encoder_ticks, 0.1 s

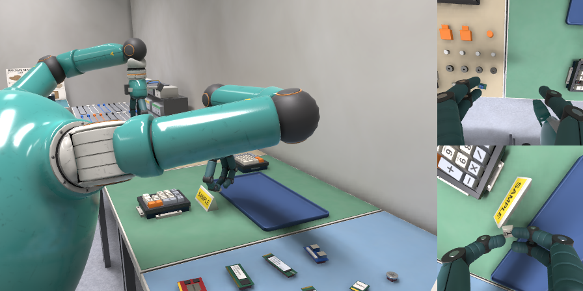R joints 114 76 -72 123 99 -89 63, 438 -182 55, 0 -1 -100, 98 18 0, 8, tips 0 -16 130, 12 11 131, -12 9 130. L joints 130 75 -73 108 -69 99 -49, 473 186 172, 0 0 -100, -41 -91 0, 97, tips 0 58 145, 12 -57 146, -12 -57 147. Torso joints 342. Base. Camera -238 -799 417, 71 65 -26, 67 -74 -3
3347,2910,1224,3446,3179,1040,2765,8,0,-16,130,12,11,131,-12,9,130,3525,2899,1217,3281,1266,3173,1488,97,0,58,145,12,-57,146,-12,-57,147,342,0,0,2048

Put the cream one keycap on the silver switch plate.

3388,2828,1206,3499,3191,1051,3068,0,0,-13,128,12,6,129,-12,9,130,3524,2899,1217,3281,1265,3172,1487,98,0,58,146,12,-57,146,-12,-57,147,342,0,0,2048
